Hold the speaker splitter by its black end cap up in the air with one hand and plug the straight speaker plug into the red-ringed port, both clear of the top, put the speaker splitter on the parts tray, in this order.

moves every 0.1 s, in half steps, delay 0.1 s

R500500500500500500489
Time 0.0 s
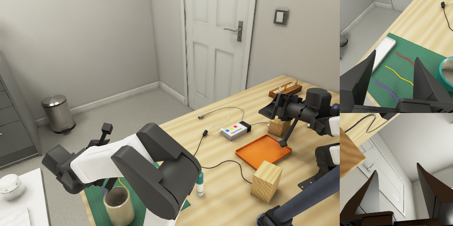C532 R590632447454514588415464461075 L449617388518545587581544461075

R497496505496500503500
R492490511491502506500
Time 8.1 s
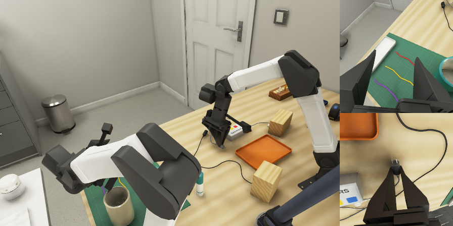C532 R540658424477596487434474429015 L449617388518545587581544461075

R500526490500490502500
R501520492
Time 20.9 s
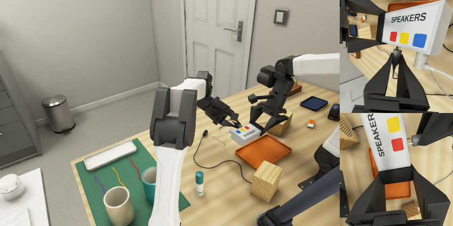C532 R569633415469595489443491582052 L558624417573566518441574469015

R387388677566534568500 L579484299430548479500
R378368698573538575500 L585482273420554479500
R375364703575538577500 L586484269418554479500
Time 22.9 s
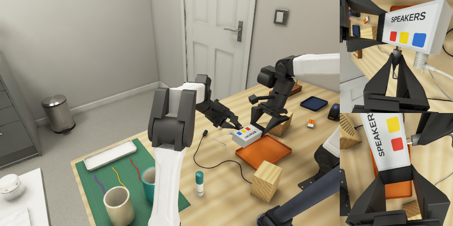C532 R570633414471595487442493581052 L557625417577561520446578468015

R472482527509506515500 L514494471492508491500
R472482527 L514494471491508493500
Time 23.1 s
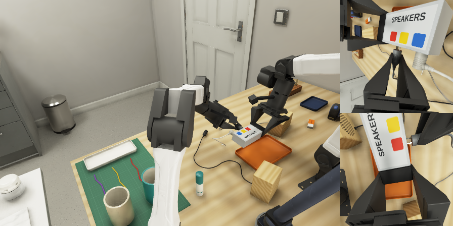C532 R570633414471595488442493582052 L558625416578560520448579468015

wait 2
R464476538513508518500 L518492461489512492500
R456470554518512523500 L525490445484516488500
R442460580528516532500 L537488419475524486500
R427446609539522540500 L549488389465532483500
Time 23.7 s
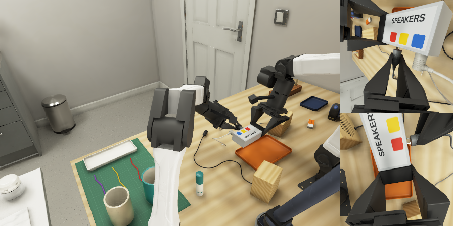C532 R570633414471595488443493582052 L558625416578559519448579467015

R411428636549528549500 L558484361456540479500
R397410665558532559500 L568480331445548476500
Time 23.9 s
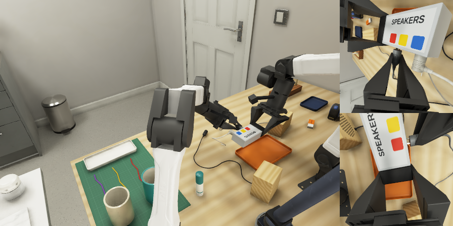C532 R570633414470595488443492582052 L558624415579559518449579467015

R385388689570536568500 L575474303435556474500
R374368711577542577500 L580470282427560473500
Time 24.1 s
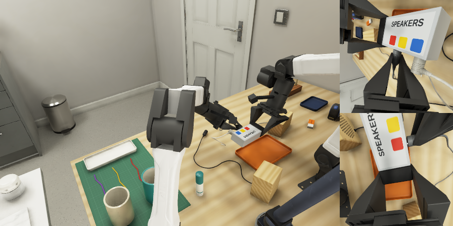C532 R569632415469594488444492582052 L559624414580558517449580467015

R373362715579542576500 L579470276423560474500
R376366711577542575500 L578472283425558474500
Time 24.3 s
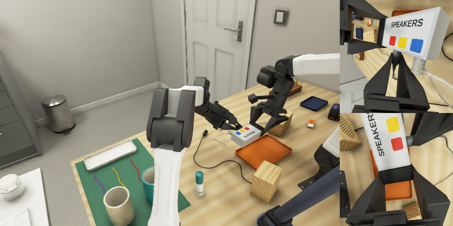C532 R569632415469594489444491582052 L559624413580557516449580468015

R389386688568536568500 L570478308434552478500
R403410664560532557500 L561484340444544483500
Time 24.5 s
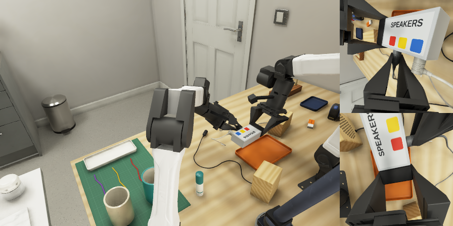C532 R569632415469594488444492582052 L559624413581557516450580468015

R418430633548526547500 L552488372457536485500
R434448604538520536500 L543492404468526489500
R453464571527514526500 L532494436479518493500
R469476546517508517500 L522496460487510496500
R472478539515508516500 L521494466489508496500
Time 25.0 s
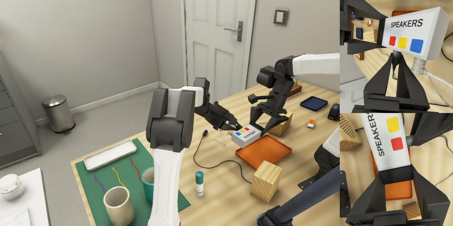C532 R569632414470594487443493582052 L558625414580558518449580469015

hold
hold
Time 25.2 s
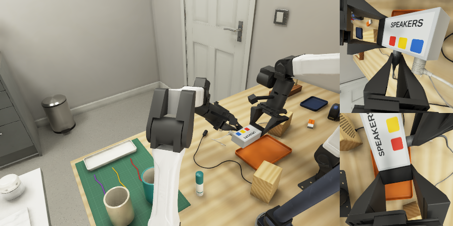C532 R570633413471595487442494581052 L558625415579559519449579468015

R486484512506502509500 L509492490498502498500
R500490490496496503500 L498494514504494501500
R507494479492494499500 L492494526509490503500
R510494476490494500500 L491492530511490502500
R502492488494498503500 L501492518508494501500
R493492495499500504500 L505492505504498499500
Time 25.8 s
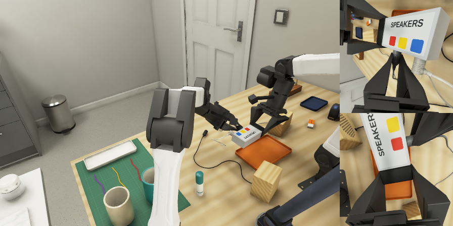C532 R570633413471595486442494581052 L557625415578559520449580468015

R493492497 L503492506
R495492497 L501492508502496500500
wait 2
R476482526508506513500 L518492475493506495500
R457472558520514523500 L531490442485514492500
R439458587531518531500 L544488412474524488500
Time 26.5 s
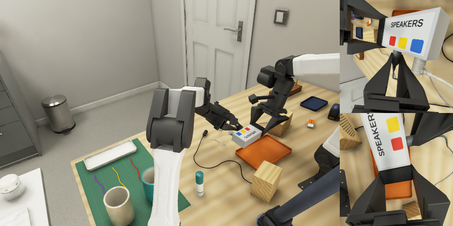C532 R570633414470595487442493581052 L558625415579558519449580468015

R422442618541524542500 L555486379463532484500
R407422647553530552500 L565482350452542481500
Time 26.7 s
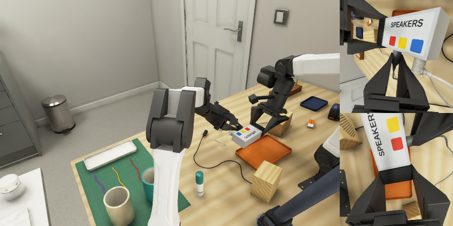C532 R569632414470595487443493581052 L559625414579558519449580468015

R391400676563536563500 L572478320440550477500
R377376703573542573500 L580470294431558475500
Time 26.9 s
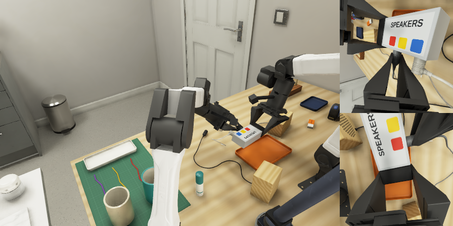C532 R569632414470595488443492581052 L559625414580558519449580468015

R366356725580546582500 L582464272422564472500
R365350727583546584500 L582462268421566472500
R366354723580546582500 L578466272421564472500
R379376700573540573500 L572472298429556477500
R391398674563536563500 L565480325440548481500
R407420647553530554500 L557486355451540484500
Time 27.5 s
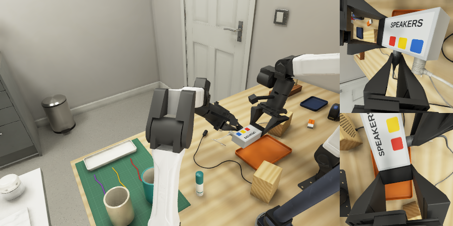C532 R569632415470595488443492582052 L560624413580557518450581469015

R420438618542524544500 L548490385461532486500
R438456589532518533500 L539492415470524491500
R455470560522514525500 L529494443481514493500
R471480531510508514500 L516494471489506498500
R487488506503502508500 L505494495498498500500
R488490504501502506500 L504494499498496500500
R490490504
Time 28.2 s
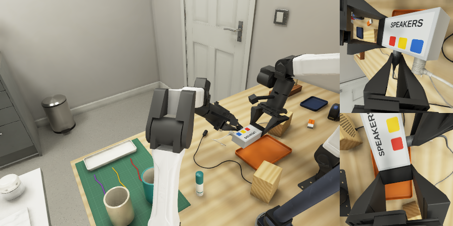C532 R570632413471595487442493581052 L558625414579558520449580469015

hold
hold
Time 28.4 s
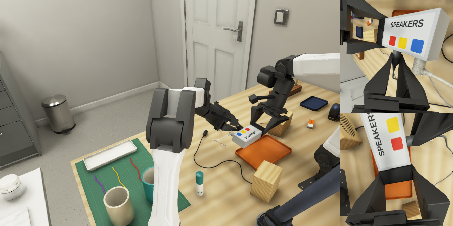C532 R570632413471595487442493581052 L558625414579558520449580468015

R488490504 L506490501500498498510
L505486503500498498508
L493478505500500500500
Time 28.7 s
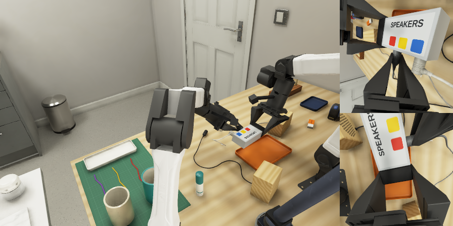C532 R570632413471595487441493581052 L558625414579558520449580468015

L478472504
L455458507499500504500
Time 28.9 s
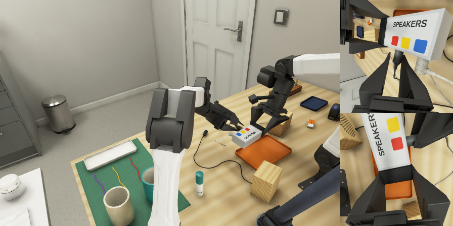C532 R570632413471595487442493581052 L557624415578558521449580467023

R493492505 L431450511499498508500
R503500508501506504500 L416448506497498517500
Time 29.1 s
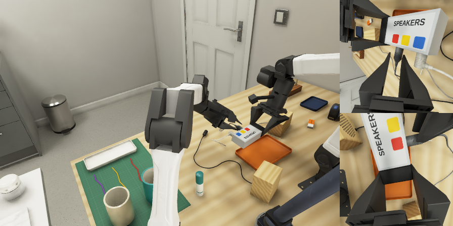C532 R570632413471595487442493581052 L554622415578560519448579467023

R516512512500510502500 L414456496493498521500
R539528514502516498500 L424464484489500522500
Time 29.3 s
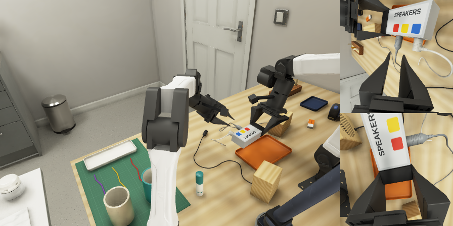C532 R570633414470595488443493582052 L546617416575564520445576465023

R555540515501520494500 L438476482489500520500
R565546512501522492500 L455486483490502516500
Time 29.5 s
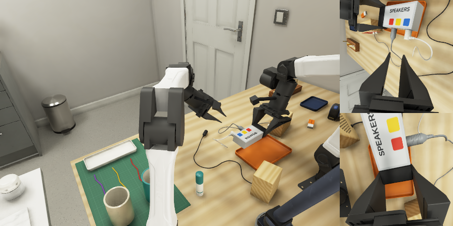C532 R573636415472595489447494584052 L539613415570569518439571463023

R564546508501522492500 L467490485494500511500
R555542501501520494500 L481494493497500507500
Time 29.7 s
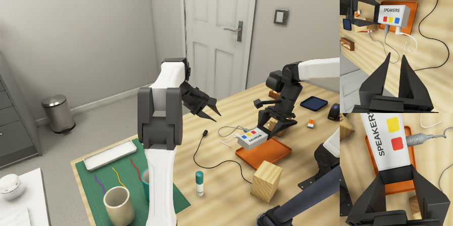C532 R580640417475596491453496588052 L534611413566573515436566461023

R544534499501518496500
R532524497502514498500
